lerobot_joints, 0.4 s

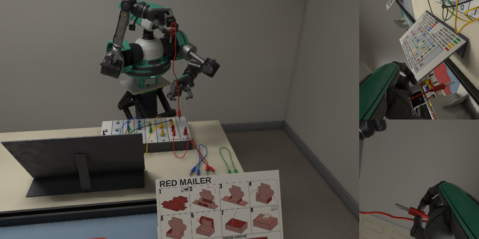R joints 98 33 -22 79 75 -89 -76, 586 -216 624, 90 1 -44, 0 100 1, 2, tips 18 34 106, 19 57 108, 7 45 62, -10 43 56, -22 42 51. L joints 76 11 -61 82 73 -43 -84, 594 -178 306, 81 -41 -42, 47 88 5, 27, tips 16 -18 106, 16 -76 108, 6 -43 74, -10 -40 66, -22 -39 60. Torso joints 265. Base. Camera 1641 -987 924, -70 53 -48, 61 80 0
{"right_j1.pos": 98.4, "right_j2.pos": 32.6, "right_j3.pos": -21.6, "right_j4.pos": 78.8, "right_j5.pos": 74.8, "right_j6.pos": -88.5, "right_j7.pos": -76.3, "right_grip.pos": 2, "right_thumb_x.pos": 17.8, "right_thumb_y.pos": 33.9, "right_thumb_z.pos": 106.3, "right_index_x.pos": 18.7, "right_index_y.pos": 57.0, "right_index_z.pos": 107.6, "right_middle_x.pos": 6.5, "right_middle_y.pos": 45.1, "right_middle_z.pos": 62.3, "right_ring_x.pos": -9.8, "right_ring_y.pos": 43.5, "right_ring_z.pos": 55.6, "right_little_x.pos": -21.9, "right_little_y.pos": 42.2, "right_little_z.pos": 50.7, "left_j1.pos": 76.3, "left_j2.pos": 10.8, "left_j3.pos": -60.7, "left_j4.pos": 82.0, "left_j5.pos": 73.4, "left_j6.pos": -42.6, "left_j7.pos": -84.1, "left_grip.pos": 28, "left_thumb_x.pos": 16.3, "left_thumb_y.pos": -17.6, "left_thumb_z.pos": 106.3, "left_index_x.pos": 16.3, "left_index_y.pos": -76.2, "left_index_z.pos": 107.5, "left_middle_x.pos": 6.3, "left_middle_y.pos": -43.3, "left_middle_z.pos": 73.9, "left_ring_x.pos": -10.1, "left_ring_y.pos": -40.3, "left_ring_z.pos": 65.9, "left_little_x.pos": -21.6, "left_little_y.pos": -38.8, "left_little_z.pos": 60.1, "t1.pos": 265.3, "forward.pos": 0.0, "left.pos": 0.0, "turn_left.pos": 0.0}

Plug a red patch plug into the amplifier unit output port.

{"right_j1.pos": 98.6, "right_j2.pos": 32.5, "right_j3.pos": -21.6, "right_j4.pos": 78.7, "right_j5.pos": 74.8, "right_j6.pos": -88.6, "right_j7.pos": -76.3, "right_grip.pos": 0, "right_thumb_x.pos": 18.6, "right_thumb_y.pos": 41.2, "right_thumb_z.pos": 103.1, "right_index_x.pos": 20.1, "right_index_y.pos": 49.7, "right_index_z.pos": 103.5, "right_middle_x.pos": 6.6, "right_middle_y.pos": 45.1, "right_middle_z.pos": 62.4, "right_ring_x.pos": -9.9, "right_ring_y.pos": 43.7, "right_ring_z.pos": 55.6, "right_little_x.pos": -21.6, "right_little_y.pos": 42.2, "right_little_z.pos": 50.7, "left_j1.pos": 78.4, "left_j2.pos": 7.9, "left_j3.pos": -64.5, "left_j4.pos": 81.9, "left_j5.pos": 57.1, "left_j6.pos": -40.9, "left_j7.pos": -66.5, "left_grip.pos": 28, "left_thumb_x.pos": 16.2, "left_thumb_y.pos": -17.2, "left_thumb_z.pos": 106.0, "left_index_x.pos": 16.3, "left_index_y.pos": -76.2, "left_index_z.pos": 107.5, "left_middle_x.pos": 6.3, "left_middle_y.pos": -43.6, "left_middle_z.pos": 74.5, "left_ring_x.pos": -10.2, "left_ring_y.pos": -40.2, "left_ring_z.pos": 65.9, "left_little_x.pos": -21.0, "left_little_y.pos": -39.0, "left_little_z.pos": 59.9, "t1.pos": 264.7, "forward.pos": 0.1, "left.pos": 0.1, "turn_left.pos": 0.0}
